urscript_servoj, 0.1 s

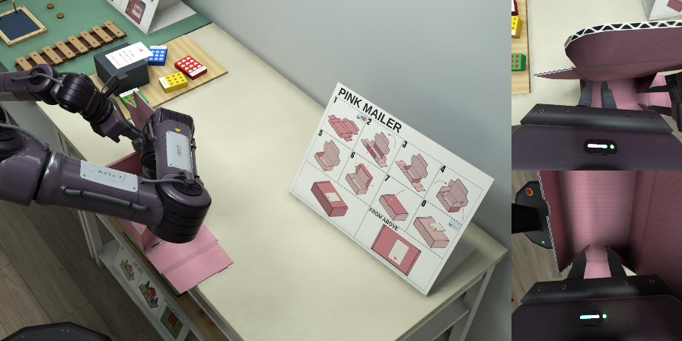R joints 60 36 -89 97 -69 -22 52, 408 -98 870, 0 11 -99, 100 5 0, 40. L joints 6 28 -40 119 -21 -74 59, 454 61 958, 55 -12 -83, -20 -98 0, 15. Torso joints 847. Base. Camera -63 -1048 2090, 43 54 -73, 78 -62 0
servoj([1.0466, 0.6294, -1.5554, 1.6887, -1.2059, -0.3865, 0.9042]) # right
rq_move(163) # right
servoj([0.0987, 0.4939, -0.6925, 2.0776, -0.3727, -1.2932, 1.0221]) # left
rq_move(219) # left
set_torso([0.847])
set_base([0.000, 0.000, 0.0000])

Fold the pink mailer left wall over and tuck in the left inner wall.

servoj([1.0435, 0.6293, -1.5603, 1.6848, -1.2065, -0.3891, 0.9013]) # right
rq_move(161) # right
servoj([0.1172, 0.4101, -0.6105, 2.0236, -0.4753, -1.2711, 0.9836]) # left
set_torso([0.846])
set_base([0.000, 0.000, -0.0001])
